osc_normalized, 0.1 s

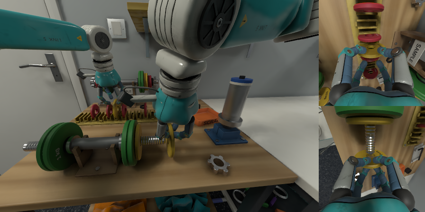R 367 -102 91, 34 -7 -94, 54 -80 25, 11, tips 0 -12 122, 12 0 122, 0 12 122, -12 0 121. L 618 57 98, 25 -5 -97, 79 59 18, 38, tips 0 26 123, 25 0 123, 0 -25 123, -25 0 123. Base. Head -14 24. Camera 167 -23 252, 89 -22 -40, -25 -97 0

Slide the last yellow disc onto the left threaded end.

[0.002, 0.009, 0.000, 0.000, 0.000, 0.000, 1.00, 0.000, 0.000, 0.000, 0.000, 0.000, 0.000, 0.000, 0.000, 0.000, 0.000, 0.000, 0.000, 0.007, -0.006, -0.014, 0.000, 0.000, 0.000, 0.39, 0.000, 0.000, 0.000, 0.000, 0.000, 0.000, 0.000, 0.000, 0.000, 0.000, 0.000, 0.000, 0.000, 0.000, 0.000, 0.000, 0.000]
